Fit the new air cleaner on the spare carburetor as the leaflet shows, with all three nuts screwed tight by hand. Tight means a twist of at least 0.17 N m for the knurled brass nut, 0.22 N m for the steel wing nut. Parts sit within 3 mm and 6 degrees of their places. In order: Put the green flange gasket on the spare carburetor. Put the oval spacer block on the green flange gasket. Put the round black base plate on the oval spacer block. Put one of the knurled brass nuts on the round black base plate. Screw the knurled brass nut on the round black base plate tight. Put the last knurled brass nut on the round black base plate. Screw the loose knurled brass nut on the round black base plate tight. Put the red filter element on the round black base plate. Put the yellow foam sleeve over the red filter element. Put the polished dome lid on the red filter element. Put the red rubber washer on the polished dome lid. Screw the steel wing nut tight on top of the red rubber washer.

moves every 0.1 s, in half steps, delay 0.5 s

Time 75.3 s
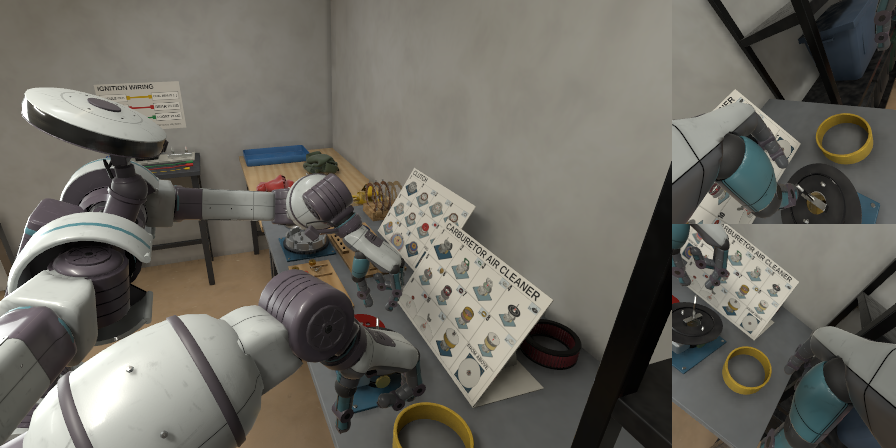C525 R516625357500600500591500542088t521494654i529623655m506580644e401591280 L523636434503600495406505533012t522465653i523419655m509446592e463626547

L490494563498504497500
L485490597497504495500
L480488613497506495500e441508597
R499498519498498501500t500503501i500497500m500497500 L480488613498508497500e434506598
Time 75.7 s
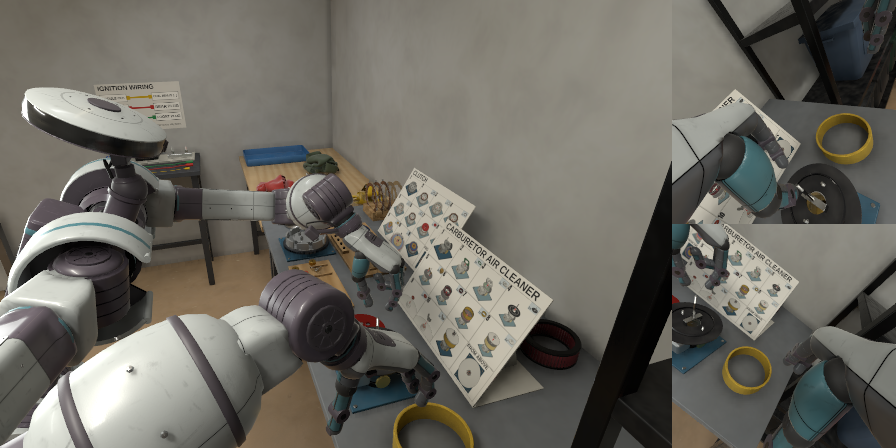C525 R516625357500600500591500542119t521487652i534630654m509628654e401591280 L523636434503600495406505533012t522465653i523419655m509446592e463626547

R500500544498496501500i500498500m500498500 L481488611498508497500e429508592
R501504566500494500500t500512503i500495501m500494501 L484490611497506495500e422510589
R501504578500494500500t500501500i501503499m500498500 L485490613497506495500
R499502582500492500500t500502500i501501498m500495500 L482492612498506497500
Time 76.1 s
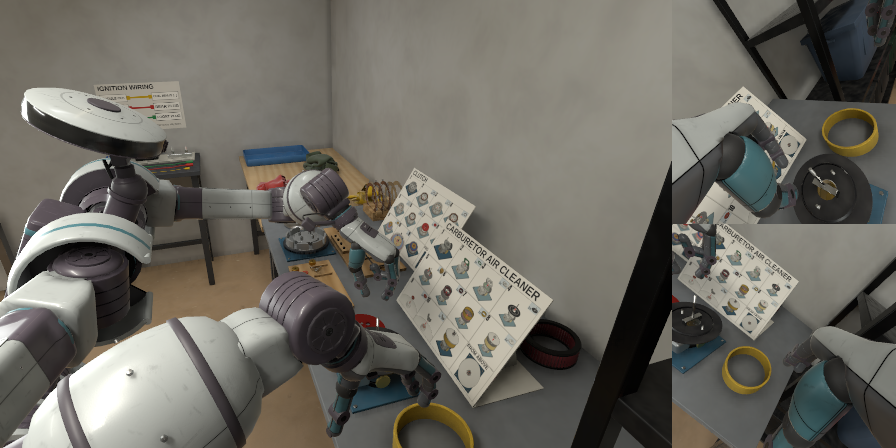C525 R516625357500600500591500542119t521486652i533628654m509630655e401591280 L521634449507600494407508535012t522465653i523419655m509446592e454629563

R498500580500492500500t500502499i501500497m500494499 L480488613498506497500
R497502578500494500500t500507500i500495498m500491500 L482490612498506497500
R500504579500494500500t500510500i500493499m500490500 L482488612497506495500e408496565
R500504579500494500500t500510500i500491500m500489500 L481490611497508495500e404490562
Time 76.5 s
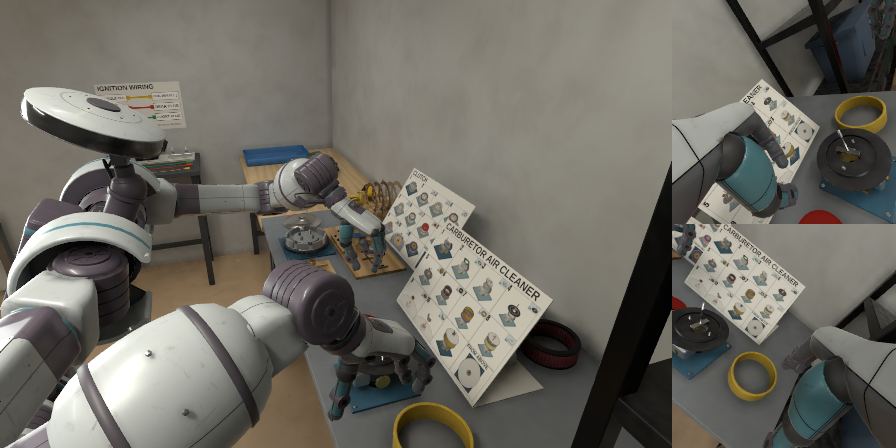C525 R516625368499600500589500545109t521493654i533619657m509626655e410592281 L517632473511599492409513540012t522465653i523419655m509446592e437631582

R500502579500494500500t500511500i500490500m500489500 L482488612497508495500e409494550
R498502580500492500500t500511500i500490500m500489500 L482488612498506497500e410496545
R500504579500492500500t500511500i500490500m500489500 L482490612498506497500e412494540
R500502579500494500500t500510500i500489500m500489500 L481490611497506495500e413494534
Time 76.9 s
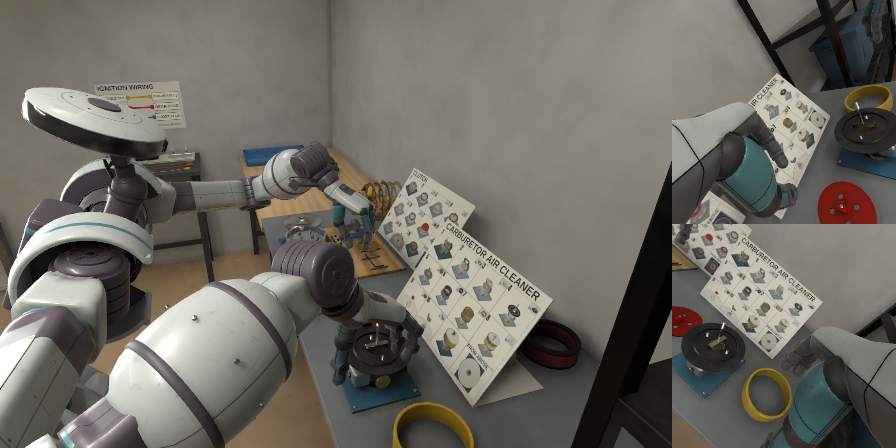C525 R515626385500600500587501550099t522498653i534617654m509618654e425594284 L513629497514598489412517544012t522465653i523419655m509446592e417632597

R497502578500494500500t500509500i500494500m500495500 L482490612497506495500e418490529
R494504577500494500500t500509500i500495500m500495500 L482490612498506497500e425490525
R492504578500492500500t500509500i500495500m500495500 L484488611497506495500e433488520
R491504579500492500500t500509500i500492500m500492500 L483490610497506495500e436490517
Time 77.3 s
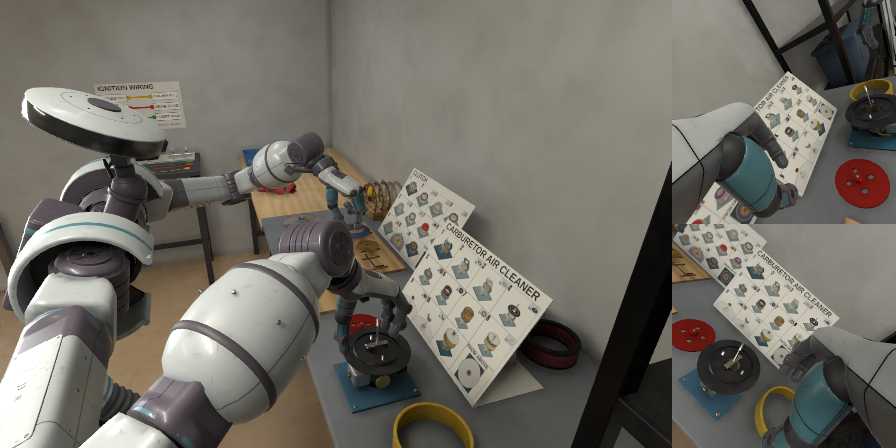C525 R515627402500600499584501554073t522511653i534604654m509604655e442598290 L509627522517598487415522548012t522465653i523419655m509446592e397630607

R486504584500492500500t500504500i500490500m500490500 L482490612497506495500e443490513
R481504592500490500500t500503500i500495500m500495500e576510563 L482490612497506495500e452492509
R477506599500486500500t500503500i500495500m500496500e579510572 L482490612498506497500e458494508
R472506604502484499500t500507498m500497499e580512578 L482490612498506497500e468492505
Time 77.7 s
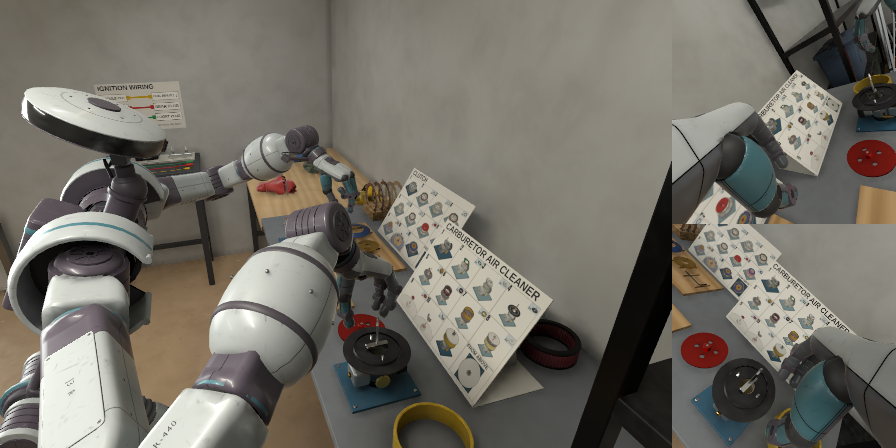C525 R514627419499600499581501558053t522522653i534596654m509596655e459602300 L504624546521597484419526552012t522465653i523419655m509446592e380628613

R466510605500484500500t500501500i500499500m500499500e578516587 L481492611497508495500e475494505
R465508603500484500500t500503500i500499500m500499500e574512591 L481490611497508495500e483494503
R462508603501484502500t501509498i499495499m500495499e569512594 L482490612500506496500e494494501
R462508603502486499500t500501500i500499500m500499500e563510597 L483488607500506496500e503494501
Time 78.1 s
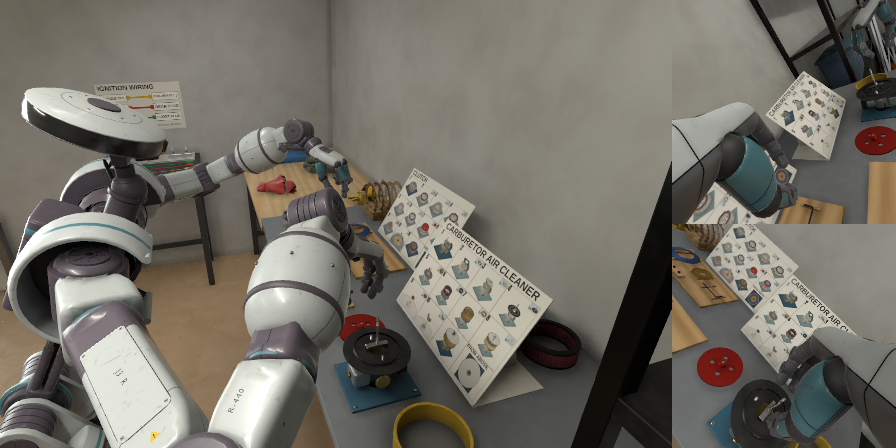C525 R510628438499600499577501564037t522529654i534586654m509586655e476605314 L500622570524595481422531555012t522465653i523419655m509446592e369626615

R462510603502486499500t499497500i500501500m500501500e558510600 L484490600498506497500e507494500
R462508603500484500500e553508603 L489492576498504497500
R462508603500484500500e547506605 L495498535
R461508601502484499500
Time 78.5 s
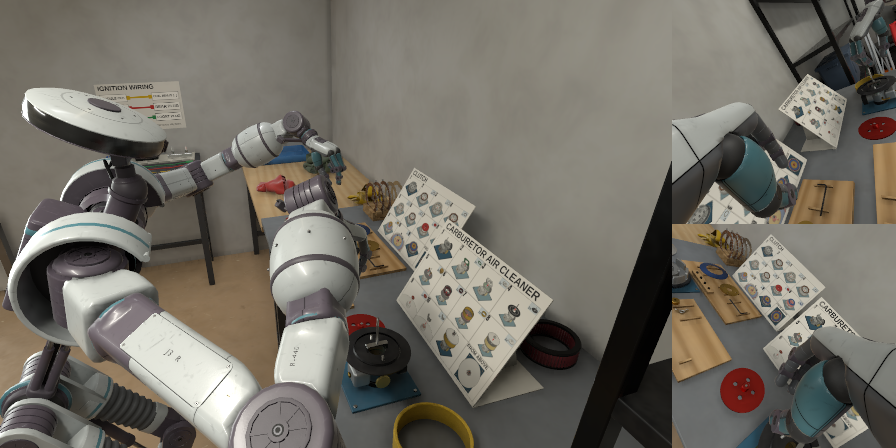C525 R503630461499600499569501573031t522533653i534584654m509584654e493607334 L496619594527594477427535559012t522465653i523419655m509446592e365625616

R461508601503484501500 L501500497
R461508601503484501500
R462510603502486499500
R465510599502486499500
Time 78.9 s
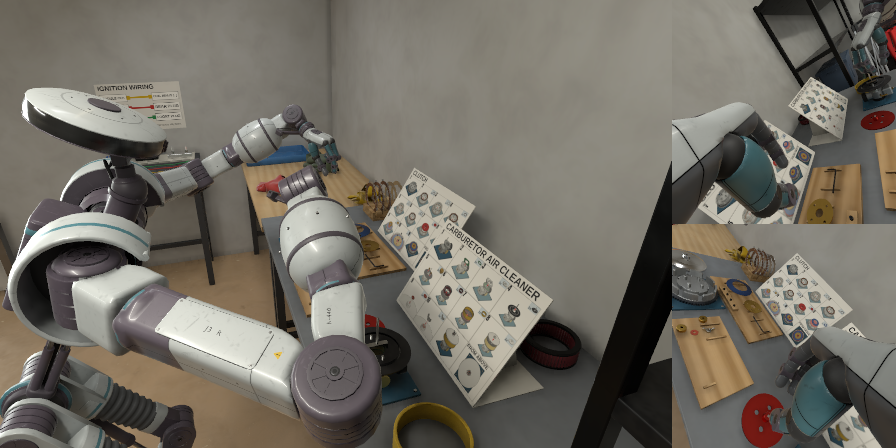C525 R495632484499600499560501580031t521532653i533584654m509584654e505609357 L493617613529592474430539560012t522465653i523419655m509446592e366624616

R468508588502486499500
R477504560502490499500
R489500525
R498500504
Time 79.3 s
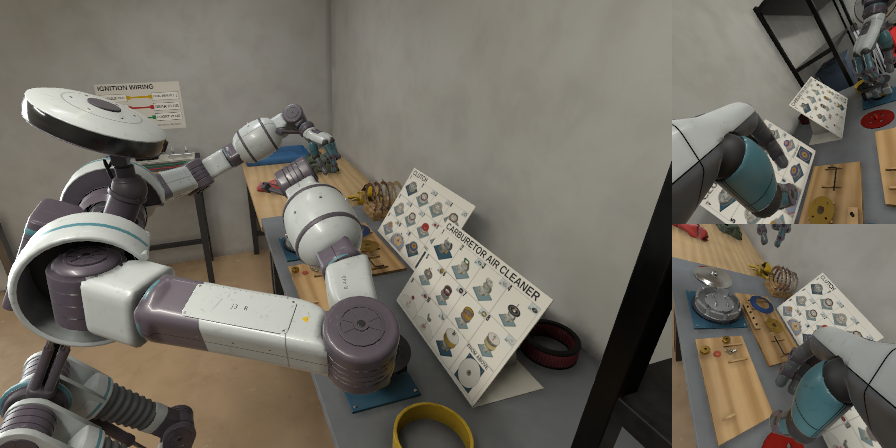C525 R486633506499600499550501586032t521532653i533584654m509584654e511610381 L493617613529593475430538561012t522465653i523419655m509446592e366624616

hold
hold
hold
hold
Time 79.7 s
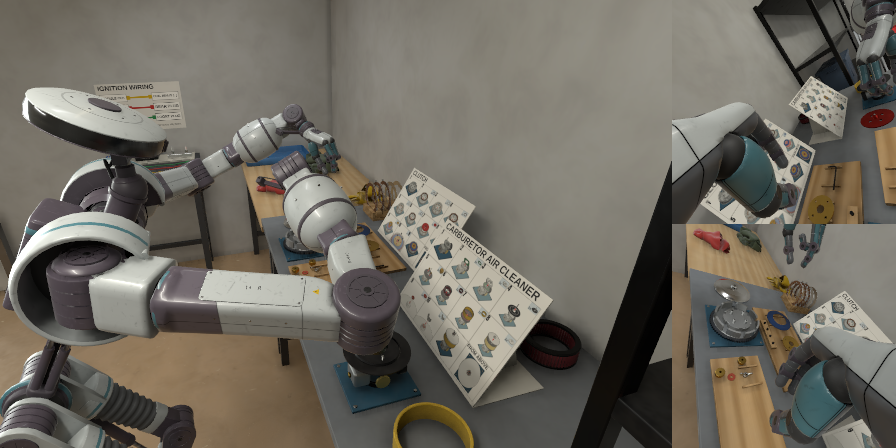C525 R480635522500600499543501590032t521532653i533584654m509584654e512611396 L493618613529593475430538561012t522465653i523419655m509446592e366624616

hold
hold
hold
hold
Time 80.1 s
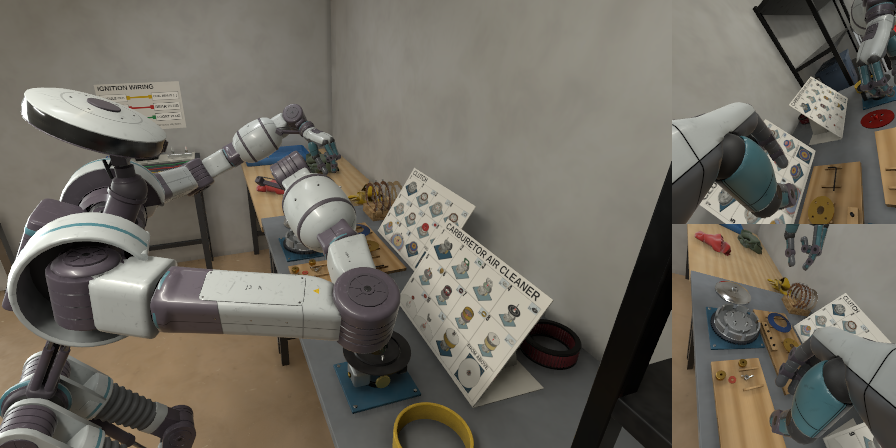C525 R480635522500600500543500590032t521532653i533584654m509584654e512611395 L493617613529593475430538561012t522465653i523419655m509446592e366624616

R501500502
hold
hold
R502500499
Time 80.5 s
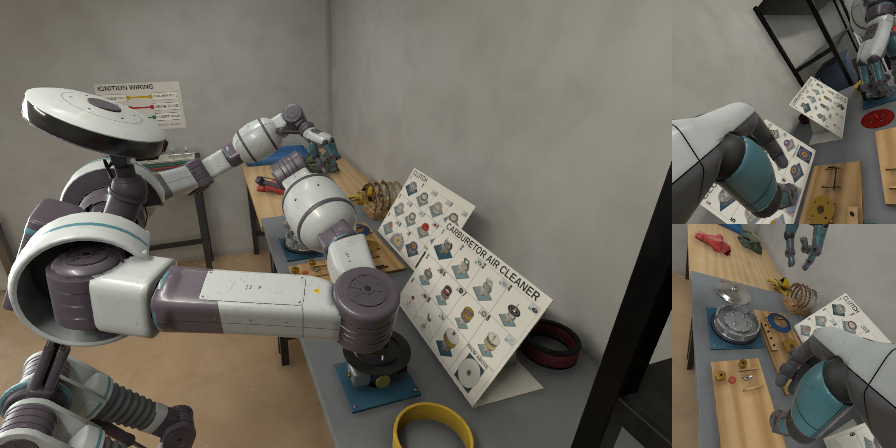C525 R480635522500600500543500590032t521532653i533584654m509584654e512611395 L493617613529593475430538561012t522465653i523419655m509446592e366624616

hold
hold
Re501482495
Re502454487
Re502434483
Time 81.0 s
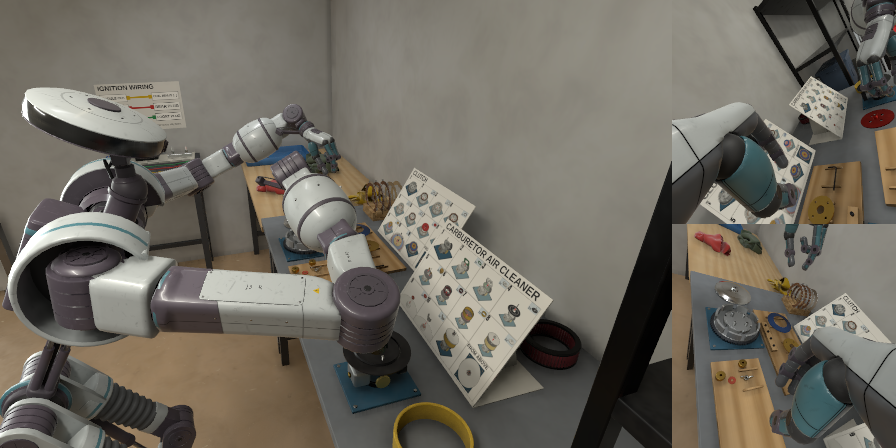C525 R480635522500600500543500590032t521532653i533584654m509584654e512611395 L493617613529593475430538561012t522465653i523419655m509446592e366624616

Re500430484
Re498434485
Re496434489
Re494434490
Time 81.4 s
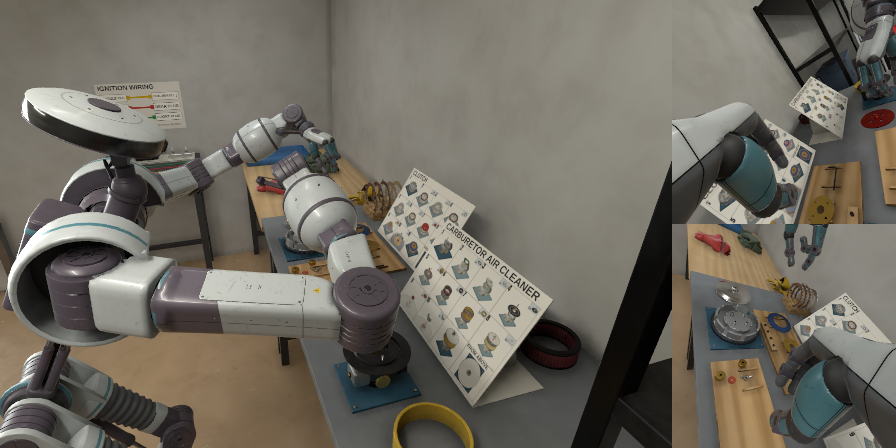C525 R481635522500600500543500590032t521532653i533584654m509584654e512606394 L493618613529593475430538561012t522465653i523419655m509446592e366624616

Re493436488
Re491434492
Re489436493
Re486436496
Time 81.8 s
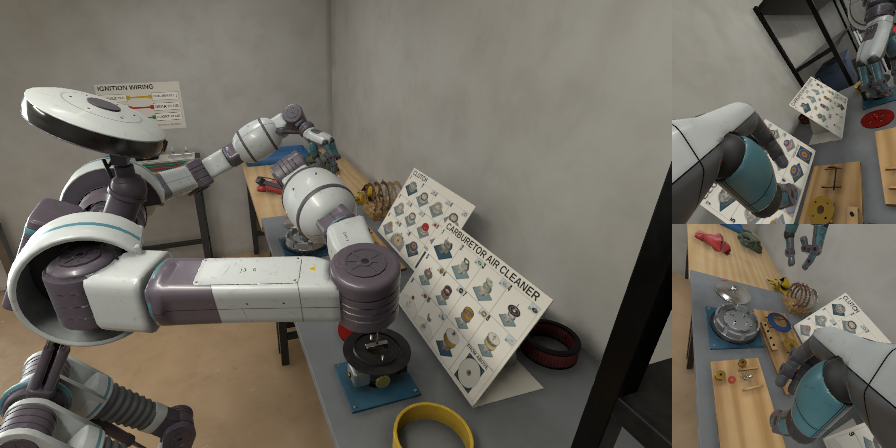C525 R480635522500600500543500590032t521532653i533584654m509584654e512592391 L493617613529592475430538561012t522465653i523419655m509446592e366624616

R502500499e487448498
Re492468498
hold
hold
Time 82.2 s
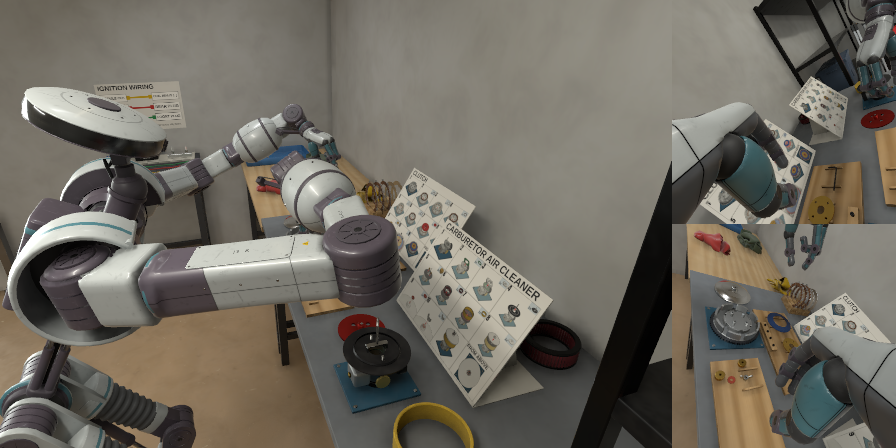C525 R480635522500600500543500590032t521532653i533584654m509584654e510577390 L493617613529592475430538561012t522465653i523419655m509446592e366624616

R500500500
hold
R499502503
R489520518
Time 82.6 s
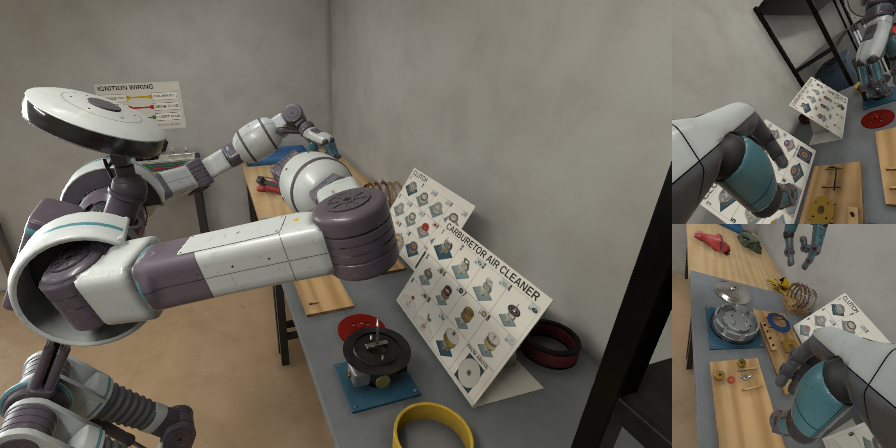C525 R480635522500600500543500590032t521532653i533584654m509584654e508570389 L493617613529592475430538561012t522465653i523419655m509446592e366624616

R480542537500498500500
R474558550500496500500
R469564558502496499500
R468566560e507534572
